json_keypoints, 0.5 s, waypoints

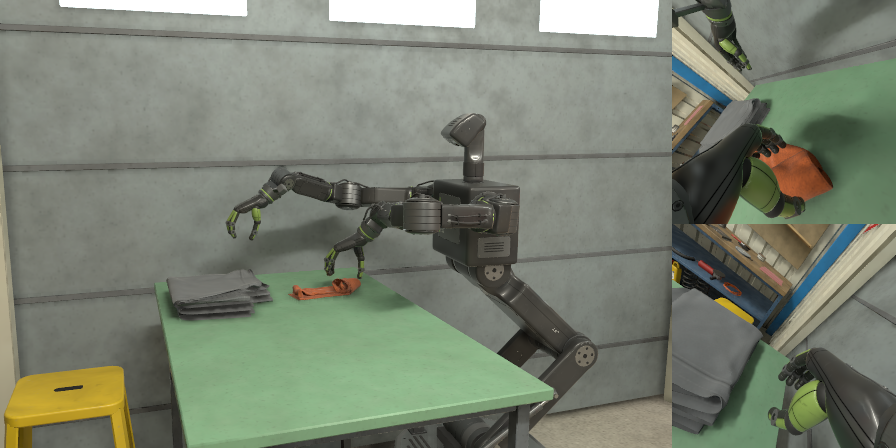R 727 -188 978, 17 2 -98, 98 3 17, 40, tips 15 19 125, 21 74 126, 4 74 125, -13 75 122, -28 76 109. L 432 -13 878, 7 -4 -100, -86 51 -8, 74, tips 15 -2 124, 21 -92 125, 4 -91 125, -13 -92 122, -28 -92 108. Base. Camera 903 1822 1329, -23 -96 -16, -97 23 0
{"right": {"points": [706.3, -189.8, 1096.6, 697.8, -188.7, 973.2, 756.7, -186.6, 983.7], "thumb": [14.5, 19.2, 124.8], "index": [21.3, 73.9, 125.5], "middle": [4.2, 74.1, 125.4], "ring": [-12.6, 74.7, 121.6], "little": [-28.0, 76.3, 109.4]}, "left": {"points": [424.1, -8.1, 998.0, 391.9, 10.9, 874.7, 472.6, -36.6, 882.1], "thumb": [14.8, -2.5, 124.3], "index": [21.0, -91.5, 125.4], "middle": [3.5, -91.5, 125.2], "ring": [-12.6, -92.1, 121.9], "little": [-27.7, -92.2, 108.2]}, "base": [0.0, 0.0, 0.000]}

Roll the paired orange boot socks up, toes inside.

{"right": {"points": [706.5, -190.2, 1096.0, 698.1, -189.2, 972.7, 756.8, -187.2, 983.1], "thumb": [14.6, 19.0, 124.8], "index": [21.3, 74.0, 125.5], "middle": [4.2, 74.2, 125.3], "ring": [-12.6, 74.8, 121.6], "little": [-27.9, 76.5, 109.4]}, "left": {"points": [405.8, 2.0, 968.5, 391.1, 11.2, 842.1, 464.0, -31.9, 860.1], "thumb": [14.7, -7.5, 124.3], "index": [21.0, -87.9, 125.4], "middle": [3.5, -88.5, 125.2], "ring": [-12.6, -88.8, 121.9], "little": [-27.3, -90.4, 108.4]}, "base": [-0.4, -0.2, 0.000]}
